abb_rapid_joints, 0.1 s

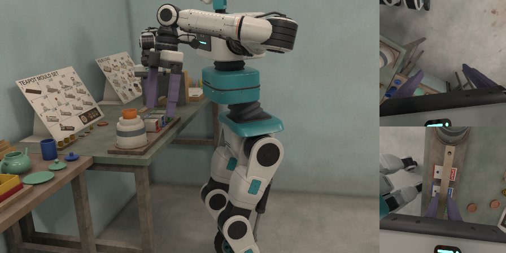R joints 88 44 -90 126 -93 90 23, 347 -145 122, 1 0 -100, 86 -50 1, 23. L joints 137 83 -121 116 -88 93 -134, 405 421 233, 20 6 -98, -26 97 0, 128. Torso joints 367. Base. Camera 571 1492 496, -22 -93 -29, -97 24 -6
T_ROB_R: MoveAbsJ [87.6,43.6,-89.6,126.5,-92.6,89.8,23.1], vmax, fine, tool0;
T_ROB_R: g_MoveTo 23.0;
T_ROB_L: MoveAbsJ [136.6,83.2,-121.3,115.8,-87.8,93.0,-134.0], vmax, fine, tool0;
T_ROB_L: g_MoveTo 128.0;
Set_torso [366.8];
Set_base [0.0,0.0,0.0];

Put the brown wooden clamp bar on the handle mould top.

T_ROB_R: MoveAbsJ [86.7,43.5,-90.1,126.4,-93.3,89.3,23.2], vmax, fine, tool0;
T_ROB_R: g_MoveTo 0.4;
Set_base [0.0,0.1,0.0];
